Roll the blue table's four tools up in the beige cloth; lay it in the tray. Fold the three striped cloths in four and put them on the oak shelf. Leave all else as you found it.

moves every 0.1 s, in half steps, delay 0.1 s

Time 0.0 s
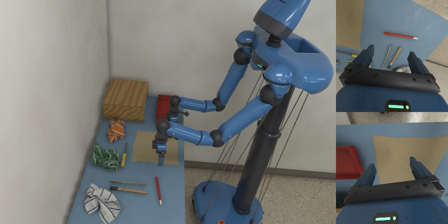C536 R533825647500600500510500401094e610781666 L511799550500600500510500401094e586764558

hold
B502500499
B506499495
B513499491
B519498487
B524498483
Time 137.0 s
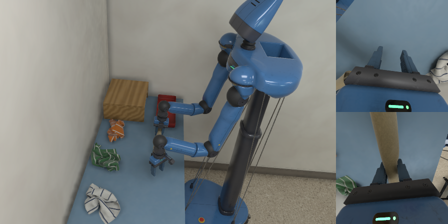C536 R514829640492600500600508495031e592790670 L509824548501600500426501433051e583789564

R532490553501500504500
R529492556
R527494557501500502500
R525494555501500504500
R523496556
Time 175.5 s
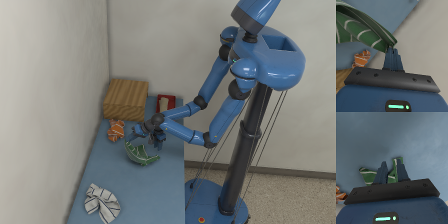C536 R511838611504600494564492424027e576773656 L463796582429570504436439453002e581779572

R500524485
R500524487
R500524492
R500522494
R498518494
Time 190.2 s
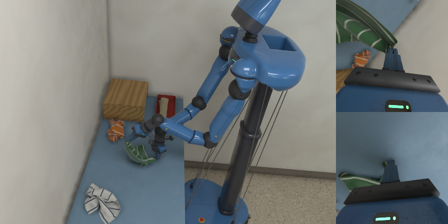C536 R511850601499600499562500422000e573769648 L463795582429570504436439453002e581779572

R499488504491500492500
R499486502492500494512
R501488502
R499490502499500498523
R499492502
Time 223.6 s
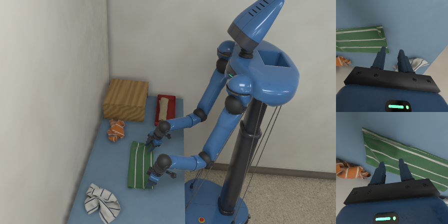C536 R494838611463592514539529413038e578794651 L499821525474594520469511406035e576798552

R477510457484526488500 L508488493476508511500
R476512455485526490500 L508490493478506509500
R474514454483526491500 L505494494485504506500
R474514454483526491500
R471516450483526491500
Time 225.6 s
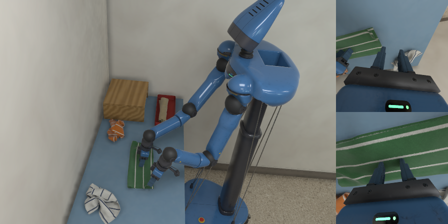C536 R485850589482598500501500400042e557775636 L500818523466594501463488408035e582800557

hold
hold
hold
R500502500500500500493
hold
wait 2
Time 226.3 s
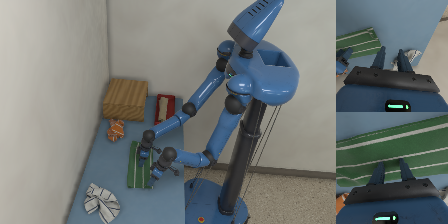C536 R485850589482598500501500400042e557775636 L500818523465594501463488408035e582800557

hold
hold
R501502502500500500494
hold
hold
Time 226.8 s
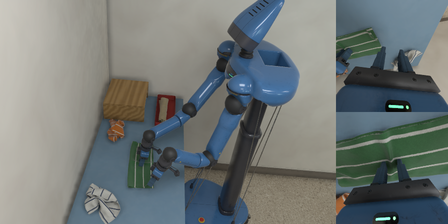C536 R485850589482598500501500400030e557775636 L500818523465594501463488408035e582800557

hold
R500502500502500499493
hold
hold
hold
R501502502500500500495
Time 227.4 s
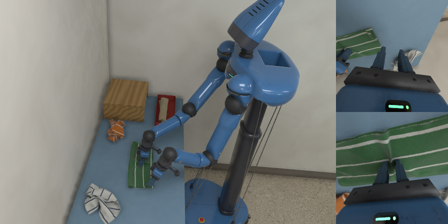C536 R485850589483598500501501400023e557775636 L500818523465594501463488408035e582800557

hold
hold
hold
R502502501500500500493
hold
hold
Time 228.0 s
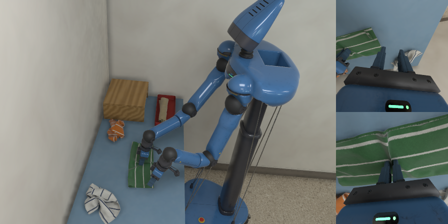C536 R485850589482598500501500400011e557775636 L500818523465594501463488408035e582800557

hold
R500502500500500500497
R500502500500500500504
hold
hold
R501502502500500500492
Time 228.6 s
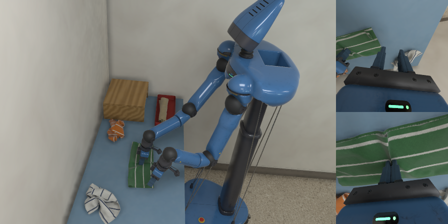C536 R485850589482598500501500400005e557775636 L500818523465594501463488408035e582800557

R501502502500500500497
hold
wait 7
R500492500
R501480502
R500472500
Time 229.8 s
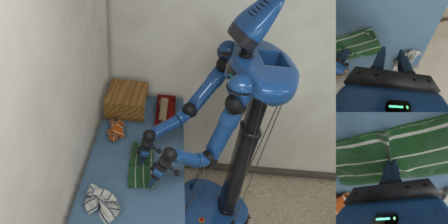C536 R485848589482598500501500400002e558776637 L500818523466594501463488408035e582800557

R500472500
R502472499
R502476499
R500486500
hold
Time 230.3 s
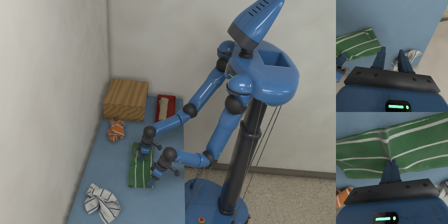C536 R485842589482598500501500400002e558777637 L500818523465594501463488408035e582800557

hold
hold
R500514500
R500528500
R500532500
R500528500
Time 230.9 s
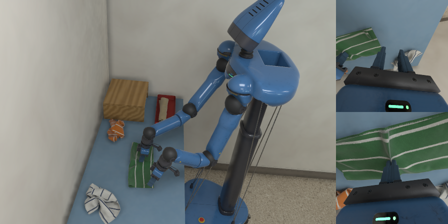C536 R485845589483598500501500400002e558776637 L500818523465594501463488408035e582800557

R500520500
R500512500500500500510
R500506500500500500508
hold
hold
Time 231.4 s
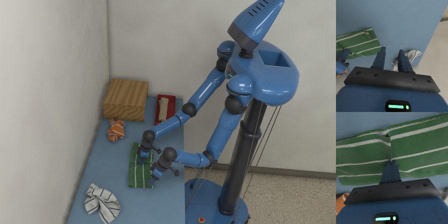C536 R484850589483598500501500400007e557775636 L500818523466594501463488408035e582800557

R502500501500500500508
hold
R500500500
hold
hold
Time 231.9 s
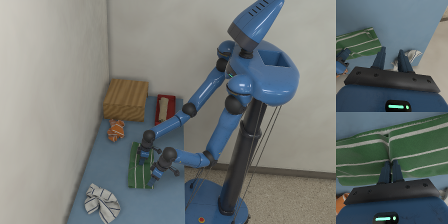C536 R485850589483598500501500400012e557775636 L500818523466594501463488408035e582800557

hold
R500500500500500500510
hold
R500500500500500500510
hold
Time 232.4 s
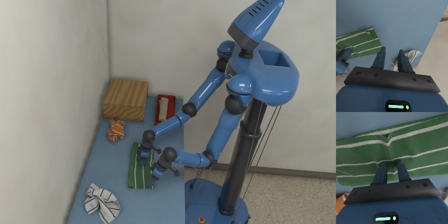C536 R485850589483598500501500400030e557775636 L500818523466594501463488408035e582800557

hold
hold
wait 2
R503478503 L498502509
R504454507 L497504518
R505450511 L497504524
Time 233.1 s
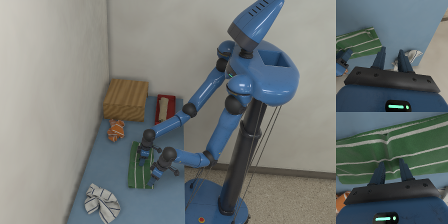C536 R485846589483598500501500400040e558776637 L500818524466594502463488408035e582800557

R509458516 L495504526500498500500
R511466524501498502500 L494508531499496498500
R513472531502496506500 L496510535498494494500
R519476542502496506500 L493510542500492494500
R522478554502496506500 L491512548500492494500
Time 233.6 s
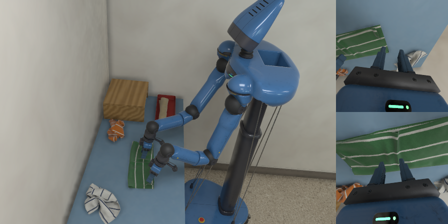C536 R488836596480598500503501400040e563783642 L499820533468595500466488407035e583801560

R525482564502496506500 L491514553498492494500
R530484573504496505500 L492514557498492494500
R532484580504496505500 L490514559500492494500
R533484584502496508500 L489516562500492494500
R532486588502498508500 L488516564501492496500
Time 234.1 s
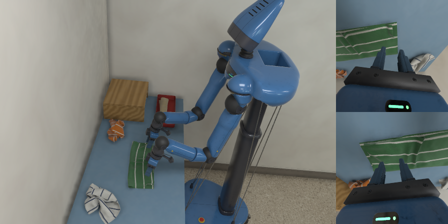C536 R496831615474597501507503400040e575794654 L496825548474597497473489404035e582801564

R533486590504498505500 L488516566499492496500
R533486590504496505500 L491516567498494494500
R530486589502496506500 L491516567500494494500
R527486586502496506500 L490514564500492494500
R524486583504496505500 L490514564500492494500
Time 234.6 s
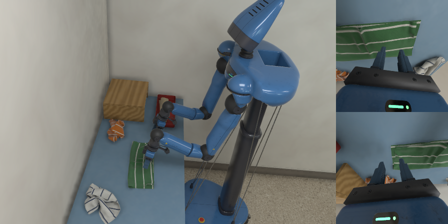C536 R505827640468595501510505401040e590801668 L493829567480598494479490403035e580801569

R523486579 L491514563500492494500
R520486575 L493514562501494496500
R520486573 L491512563501494496500
R520486573 L491512563499494496503
R518486574 L493512562498494494500
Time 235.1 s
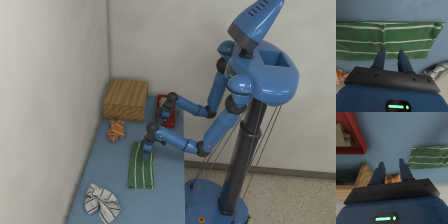C536 R511823662466594502511506401040e600803675 L490833584485599492486490402035e574799574

R518486576 L493512562500492494500
R518486574 L492512565501492496500
R516488575 L492512565501494496504
R514488575 L494512564501494496500
R513488571 L494512566500494494500
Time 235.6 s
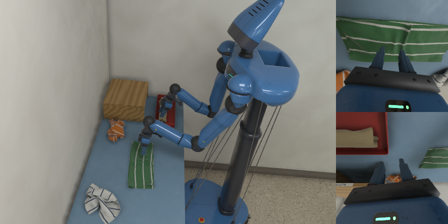C536 R515819683466594502511506401040e604804677 L488837602491599491492490401039e568796581

R509492543 L493512567498494494500
L493512567499492496500
L495512568501492496500
L495510568501494496503
L493510569501494496500
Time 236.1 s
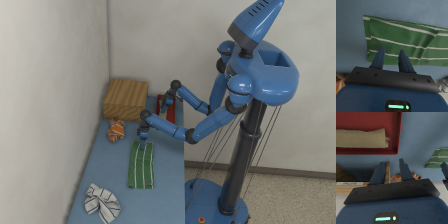C536 R517818690466594502511506401040e604804678 L486841621497599489498489401039e560790591

L494510564501494496500
L497506538
L500500513
hold
hold
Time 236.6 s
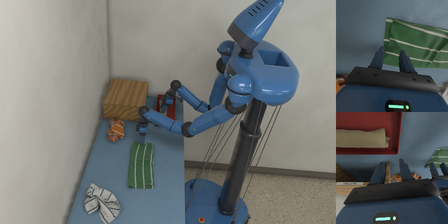C536 R517818690466594502511506401040e604804678 L485842632500599489501489401042e554784598

L501500498
R501500502
R501500502
hold
hold
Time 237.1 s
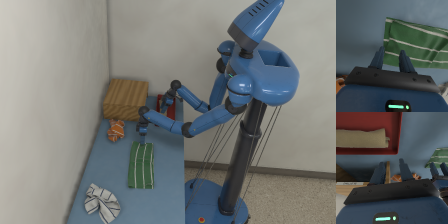C536 R517818690466594502511506401040e604804678 L485842632500599489501489401042e555784598

L501508504
L502516508
L500518508498500499500
L500518508
L500516506
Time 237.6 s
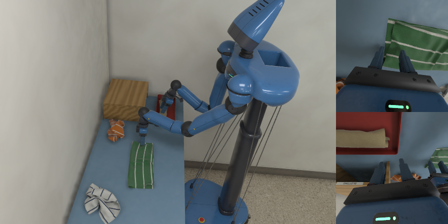C536 R517818690466594502511506401040e604804678 L485846634500599488501488401042e554783599

L502516501
L502514501
L502514499
L500512500
L500510500
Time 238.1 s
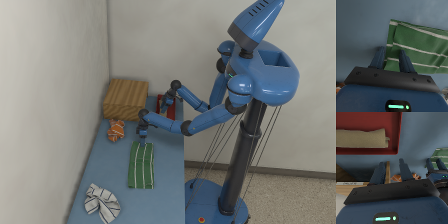C536 R517818690466594502511506401040e604804678 L486850634500599488501488401042e553782600

L500512500
hold
hold
L499512496498500501496
L500512494496500499493
L500510492494498500500
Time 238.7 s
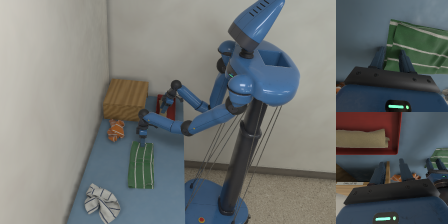C536 R517818690466594502511506401040e604804678 L486850634500599489501489401042e553782600

L499512490494498500500
L500510485494500500492
L499510484492500500500
L501510481492500500494
L501510481
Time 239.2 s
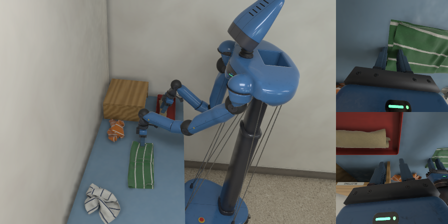C536 R517818691466594502511506401040e604804678 L485850634500599487501487401029e553782600

L501510483492500500494
L501510483
L501510483492500500494
hold
L500508485491500498495
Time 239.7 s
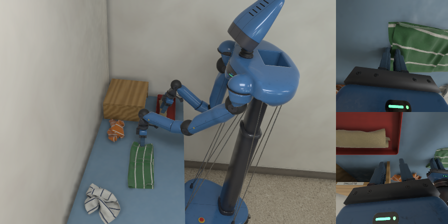C536 R517818691466594502511506401040e604804678 L485850632500599483501483401014e553782600

hold
L500508487494500500497
hold
L502508491494500500497
hold
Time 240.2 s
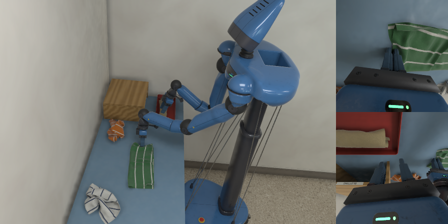C536 R517818690466594502511506401040e604804678 L485850631500598480501480402007e552781601

hold
hold
hold
L503502495
L503494495
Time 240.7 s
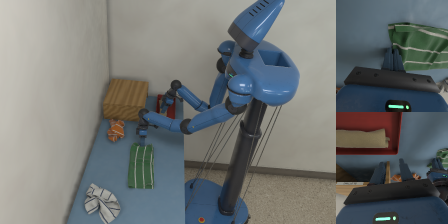C536 R517818690466594502511506401040e604804678 L485850630500597478501478403005e552780602

L500492494
L499488496
L499486498500500500497
L499484498
hold
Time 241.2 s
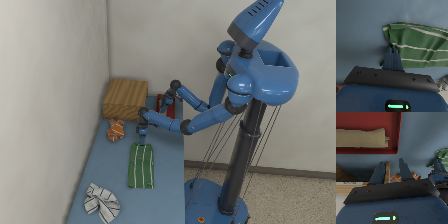C536 R517818690466594502511506401040e604804678 L485847630500597478501478403002e553782601

L502496499
hold
hold
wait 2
L500482492501500502500
L499464482502500506500
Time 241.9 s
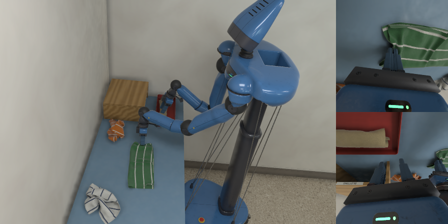C536 R517818690466594502511506401040e604804678 L486846629500597477501477403002e553782601

L500460473504500505500
L500462471504502505500
L499464467502502506500
L500466465502500506500
L499468463504500505500
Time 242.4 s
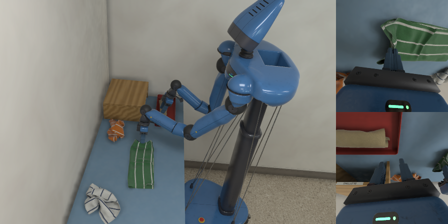C536 R517818690466594502511506401040e604804678 L485835622495598480501480402002e558787595

L501470460504502505500
L500472456507502504500
L500474452514500504500
L501472448516500504500
L501474441516500504500
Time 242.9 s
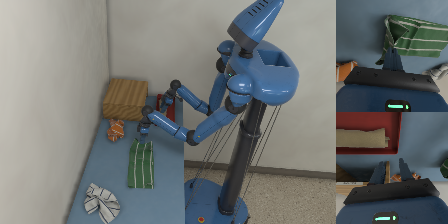C536 R517818690466594502511506401040e604804678 L485827611490599488501488401002e562792587

L503476439516500504500
L502480437516500506500
L500486435516500506500
L500490437518500503500
L501496439519500501500
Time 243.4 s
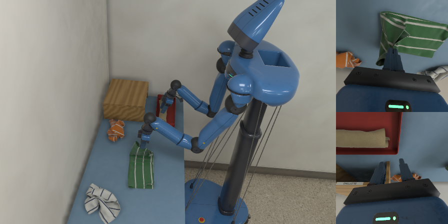C536 R517818690466594502511506401040e604804678 L486821594485599504501504400002e566795577

L501504439520500498500
L502510437520500498500
L502512435520500498500
L502516437520500498500
L501518441520500498500
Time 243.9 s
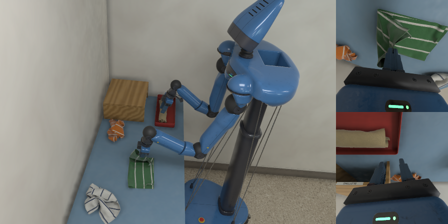C536 R517818690466594502511506401040e604804678 L486822576486596523501523403002e568797567

L501520446520500498500
L500520450520500498500
L501520454518502497500
L502522456513502496500
L500524458513502496500
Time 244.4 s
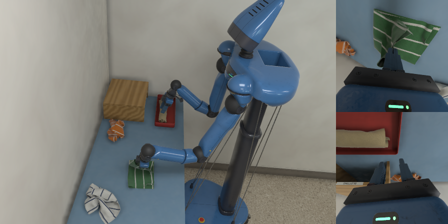C536 R517818690466594502511506401040e604804678 L487829560489590543501543410002e567795557

L501526460513502496500
L502530464512502497500
L501532466512504497500
L501534466511504495500
L501536468513502494500
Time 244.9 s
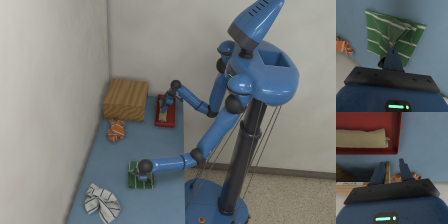C536 R517818690466594502511506401040e604804678 L487837549494584554500554416002e563792550

L501538475513502496500
L500536477512502497500
L500522487
L501506496
hold
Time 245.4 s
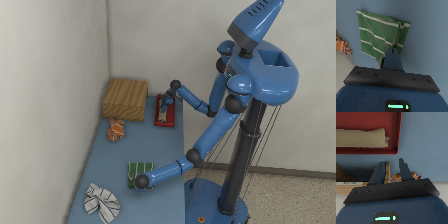C536 R517818690466594502511506401040e604804678 L487845544497579562501562421002e558788545

hold
hold
hold
hold
L498500494
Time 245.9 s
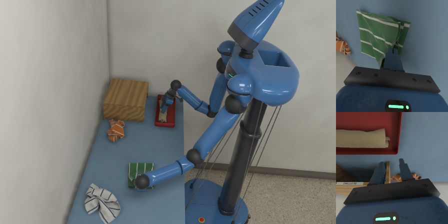C536 R517818690466594502511506401040e604804678 L487845544497579561501561421002e558788545

L497498488500500500510
L496496493500500500508
L499498502500500500517
L500496508
L501494510500500500518
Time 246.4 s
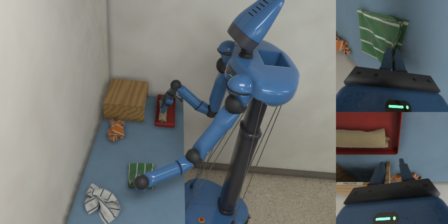C536 R517818690466594502511506401040e604804678 L486845543497579561501561421015e558787545

L500492508
L501492504
L500492494
L499492482
L499492469
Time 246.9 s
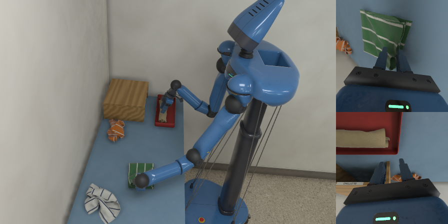C536 R517818690466594502511506401040e604804678 L486843543497579561501561421028e558788545

L499494463
L498496473
hold
hold
L500498500
